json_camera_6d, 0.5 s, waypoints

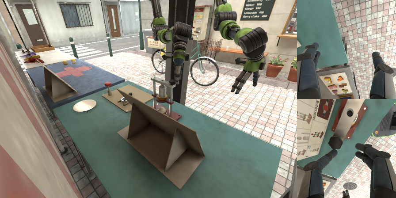R 154 -105 738, 4 86 51, 22 -51 83, 44, tips 0 -32 146, 12 30 146, -12 30 147. L 486 -61 696, 3 85 52, 90 -25 35, 126, tips 0 75 145, 12 -74 147, -12 -74 147. Base. Camera 1358, -4 -85 -52
{"right": {"position": [0.154, -0.105, 0.738], "rotation": [-0.976, -0.081, 0.203, 0.216, -0.507, 0.835], "gripper": 0.044, "thumb": [0.000, -0.032, 0.146], "index": [0.012, 0.030, 0.146], "middle": [-0.012, 0.030, 0.147]}, "left": {"position": [0.486, -0.061, 0.696], "rotation": [-0.428, -0.459, 0.779, 0.903, -0.249, 0.349], "gripper": 0.126, "thumb": [0.000, 0.075, 0.145], "index": [0.012, -0.074, 0.147], "middle": [-0.012, -0.074, 0.147]}, "base": [0.000, 0.000, 0.000]}

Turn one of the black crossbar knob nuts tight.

{"right": {"position": [0.123, -0.094, 0.723], "rotation": [-0.976, -0.081, 0.203, 0.216, -0.507, 0.835], "gripper": 0.034, "thumb": [0.000, -0.027, 0.146], "index": [0.012, 0.025, 0.146], "middle": [-0.012, 0.025, 0.147]}, "left": {"position": [0.486, -0.061, 0.696], "rotation": [-0.428, -0.461, 0.778, 0.903, -0.249, 0.350], "gripper": 0.126, "thumb": [0.000, 0.075, 0.145], "index": [0.012, -0.074, 0.147], "middle": [-0.012, -0.074, 0.147]}, "base": [0.000, 0.000, 0.000]}
